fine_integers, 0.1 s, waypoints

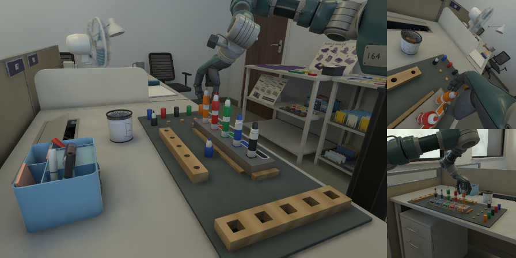R 504 -263 132, 0 0 -100, 37 -93 0, 33, tips 15 23 124, 24 71 125, 6 71 125, -10 40 66, -21 39 59. Base. Camera 840 393 304, -38 -85 -36, -92 40 3
50404,-26251,13212,-30819,-5861,15,3316,1461,2275,12448,2367,7068,12519,606,7113,12534,-982,3992,6593,-2123,3870,5940,0,0,0

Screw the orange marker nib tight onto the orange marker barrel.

50295,-26338,13133,-28420,-13255,-20,3334,1462,2237,12451,2400,7154,12523,670,7117,12490,-990,4005,6530,-2101,3908,5926,-31,-24,-7
